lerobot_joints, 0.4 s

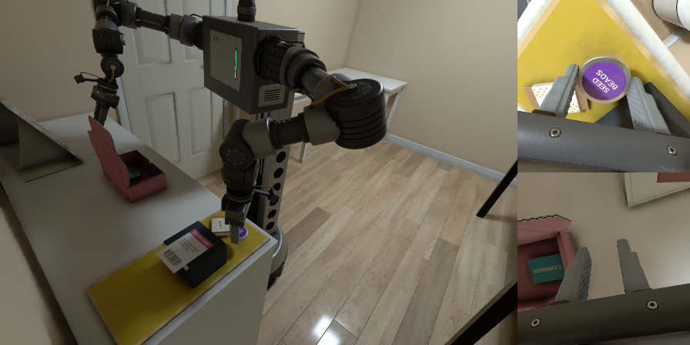R joints 104 31 -115 117 -61 -21 -18, 553 -196 975, 42 8 -90, 18 -98 0, 30. L joints 94 72 -122 124 -66 -14 92, 343 448 865, 0 0 -100, 73 69 0, 53. Torso joints 767. Base. Camera 639 868 1407, -53 -64 -55, -80 59 9
{"right_j1.pos": 104.1, "right_j2.pos": 31.5, "right_j3.pos": -115.1, "right_j4.pos": 117.1, "right_j5.pos": -61.2, "right_j6.pos": -21.2, "right_j7.pos": -18.2, "right_grip.pos": 27, "left_j1.pos": 94.4, "left_j2.pos": 72.4, "left_j3.pos": -121.5, "left_j4.pos": 124.2, "left_j5.pos": -66.3, "left_j6.pos": -13.9, "left_j7.pos": 92.0, "left_grip.pos": 48, "t1.pos": 767.2, "forward.pos": 0.0, "left.pos": 0.0, "turn_left.pos": 0.0}

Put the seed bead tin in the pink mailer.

{"right_j1.pos": 103.9, "right_j2.pos": 31.5, "right_j3.pos": -115.1, "right_j4.pos": 116.9, "right_j5.pos": -61.1, "right_j6.pos": -21.2, "right_j7.pos": -18.3, "right_grip.pos": 27, "left_j1.pos": 93.9, "left_j2.pos": 60.5, "left_j3.pos": -120.3, "left_j4.pos": 130.1, "left_j5.pos": -67.8, "left_j6.pos": -15.4, "left_j7.pos": 109.4, "left_grip.pos": 46, "t1.pos": 767.9, "forward.pos": 0.0, "left.pos": 0.0, "turn_left.pos": 0.0}
